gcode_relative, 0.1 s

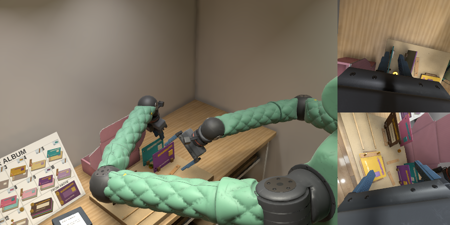R 677 200 1027, 48 51 -72, 73 22 65, 110. L 920 146 967, 14 -31 -94, -95 -30 -4, 25. Camera -368 818 1942, 75 -42 -51, -50 -87 -2

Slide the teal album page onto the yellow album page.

T2 G91 G1 X1.0 Y0.3 Z-4.7 A-0.4 B-0.4 C0.0 S25.5
